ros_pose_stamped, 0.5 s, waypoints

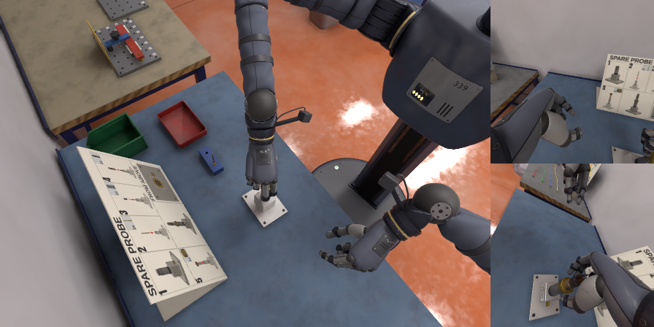R 509 -148 978, 0 0 -100, 61 79 0, 38, tips 15 20 124, 24 73 125, 6 73 125, -10 40 66, -22 39 59. L 534 66 1054, 25 -56 -79, -92 -40 0, 15, tips 15 -26 125, 15 -67 125, 6 -44 75, -10 -40 66, -21 -39 60. Base. Camera 768 80 1723, -30 -37 -88, -76 65 -1
right_pose: {position: {x: 0.5086, y: -0.1482, z: 0.9783}, orientation: {x: 0.323, y: 0.947, z: 0.000, w: 0.000}}
right_gripper: {position: 0.0379}
right_thumb: {thumb_x: 0.0151, thumb_y: 0.0203, thumb_z: 0.1245}
right_index: {index_x: 0.0238, index_y: 0.0733, index_z: 0.1253}
right_middle: {middle_x: 0.0061, middle_y: 0.0731, middle_z: 0.1250}
right_ring: {ring_x: -0.0099, ring_y: 0.0401, ring_z: 0.0658}
right_little: {little_x: -0.0215, little_y: 0.0394, little_z: 0.0592}
left_pose: {position: {x: 0.5335, y: 0.0665, z: 1.0540}, orientation: {x: 0.792, y: -0.517, z: 0.273, w: 0.177}}
left_gripper: {position: 0.0146}
left_thumb: {thumb_x: 0.0146, thumb_y: -0.0256, thumb_z: 0.1248}
left_index: {index_x: 0.0153, index_y: -0.0668, index_z: 0.1251}
left_middle: {middle_x: 0.0061, middle_y: -0.0437, middle_z: 0.0747}
left_ring: {ring_x: -0.0097, ring_y: -0.0401, ring_z: 0.0662}
left_little: {little_x: -0.0213, little_y: -0.0388, little_z: 0.0596}
base: {forward: 0.0000, left: 0.0000, turn_left: 0.000}

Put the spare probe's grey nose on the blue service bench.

right_pose: {position: {x: 0.5093, y: -0.1473, z: 1.0009}, orientation: {x: 0.488, y: 0.873, z: 0.001, w: -0.001}}
right_gripper: {position: 0.0378}
right_thumb: {thumb_x: 0.0144, thumb_y: 0.0206, thumb_z: 0.1245}
right_middle: {middle_x: 0.0060, middle_y: 0.0731, middle_z: 0.1249}
right_ring: {ring_x: -0.0100, ring_y: 0.0398, ring_z: 0.0662}
right_little: {little_x: -0.0208, little_y: 0.0395, little_z: 0.0594}
left_pose: {position: {x: 0.5335, y: 0.0664, z: 1.0541}, orientation: {x: 0.792, y: -0.517, z: 0.273, w: 0.177}}
left_gripper: {position: 0.0141}
left_thumb: {thumb_x: 0.0149, thumb_y: -0.0266, thumb_z: 0.1243}
left_index: {index_x: 0.0148, index_y: -0.0669, index_z: 0.1254}
left_middle: {middle_x: 0.0065, middle_y: -0.0435, middle_z: 0.0745}
left_ring: {ring_x: -0.0102, ring_y: -0.0402, ring_z: 0.0662}
left_little: {little_x: -0.0211, little_y: -0.0388, little_z: 0.0597}
base: {forward: 0.0001, left: 0.0000, turn_left: 0.000}
